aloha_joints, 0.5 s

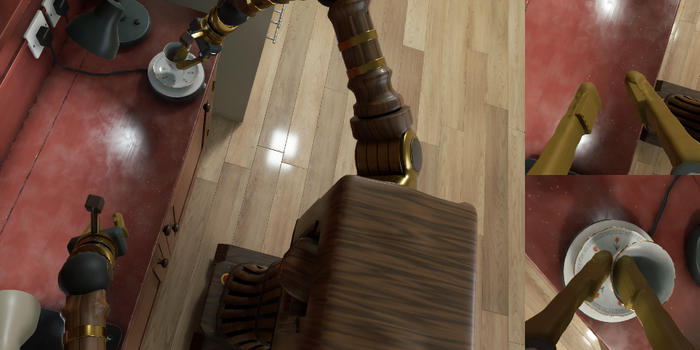R joints 135 42 -15 90 41 -27 60, 510 -480 127, 50 28 -82, 62 -78 11, 3. L joints 108 24 67 96 107 38 7, 520 -19 208, 20 -53 -82, -86 -49 11, 26. Torso joints 477. Camera 318 124 1037, -8 -37 -93, -96 -22 17
[1.879, 0.414, 1.166, 1.668, 1.870, 0.671, 0.115, 0.26, 2.364, 0.740, -0.264, 1.578, 0.711, -0.473, 1.044, 0.03, 0.477]

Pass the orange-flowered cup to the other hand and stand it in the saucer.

[1.879, 0.415, 1.166, 1.668, 1.869, 0.671, 0.116, 0.26, 2.305, 0.772, -0.215, 1.559, 0.718, -0.445, 1.013, 0.00, 0.477]
